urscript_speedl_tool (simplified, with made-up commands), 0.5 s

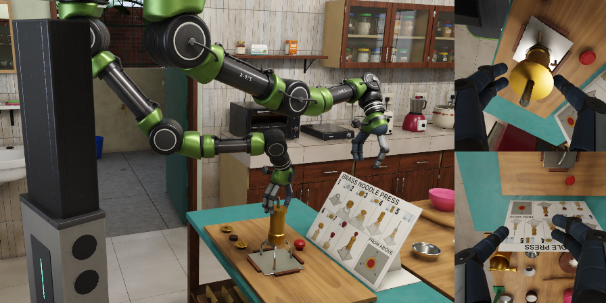R 456 366 1339, -11 99 -5, -46 -1 89, 61, tips 0 -40 145, 12 39 146, -12 38 146. L 182 555 1379, -12 99 -12, 71 17 68, 64, tips 0 41 145, 12 -40 147, -12 -40 147. Base. Camera 774, 1 25 97, 100 -2 0

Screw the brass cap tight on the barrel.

right: speedl(in_tool([0.000, 0.000, 0.000, 0.00, 0.00, 0.00]), a=5)
right: rq_move(130)
right: set_thumb([0.000, 0.000, 0.000])
right: set_index([0.000, 0.000, 0.000])
right: set_middle([0.000, 0.000, 0.000])
left: speedl(in_tool([0.002, -0.002, -0.001, 0.01, -0.32, -1.98]), a=5)
left: rq_move(117)
left: set_thumb([0.000, -0.001, 0.000])
left: set_index([0.000, 0.000, 0.000])
left: set_middle([0.000, 0.000, 0.000])
set_base([0.000, 0.000, 0.000])
